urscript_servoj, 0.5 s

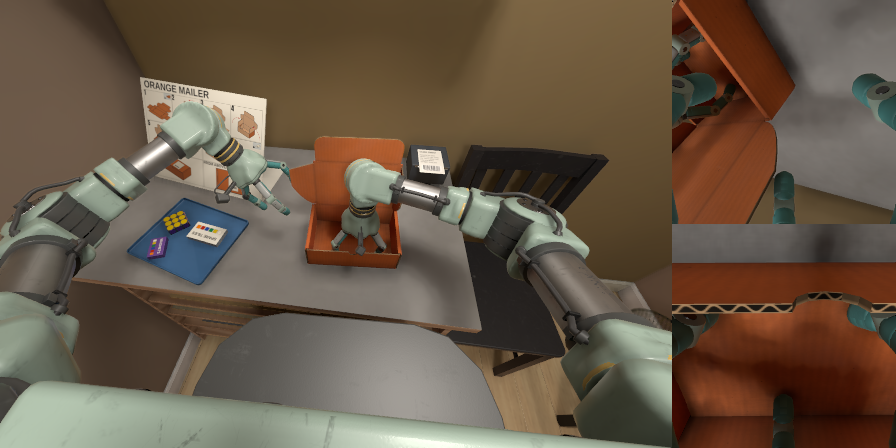R joints 67 13 -84 86 101 -107 44, 495 -15 17, 0 1 -100, 48 88 1, 99, tips 0 -58 147, 50 28 146, -51 29 146. L joints 62 43 -59 85 124 -95 -26, 550 192 124, 1 -54 -84, -2 84 -54, 104, tips 0 60 146, 52 -30 147, -52 -30 147. Torso joints 407. Base. Head 5 52. Camera 101 8 614, 61 5 -79, 9 -100 0
servoj([1.1676, 0.2350, -1.4610, 1.4960, 1.7703, -1.8671, 0.7659]) # right
rq_move(77) # right
set_thumb([0.000, -0.058, 0.147]) # right
set_index([0.050, 0.028, 0.146]) # right
set_middle([-0.051, 0.029, 0.146]) # right
servoj([1.0907, 0.7582, -1.0288, 1.4759, 2.1694, -1.6663, -0.4614]) # left
rq_move(68) # left
set_thumb([0.000, 0.060, 0.146]) # left
set_index([0.052, -0.030, 0.147]) # left
set_middle([-0.052, -0.030, 0.147]) # left
set_torso([0.407])
set_base([0.000, 0.000, 0.0000])
set_head([0.0880, 0.9076])

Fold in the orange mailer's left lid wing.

servoj([1.1422, 0.2257, -1.4631, 1.4607, 1.7388, -1.8498, 0.7361]) # right
rq_move(75) # right
set_index([0.051, 0.029, 0.147]) # right
servoj([1.0269, 0.8169, -1.0384, 1.7036, 2.0867, -1.5751, -0.3448]) # left
rq_move(67) # left
set_base([0.000, 0.000, 0.0003])
set_head([0.0899, 0.9073])
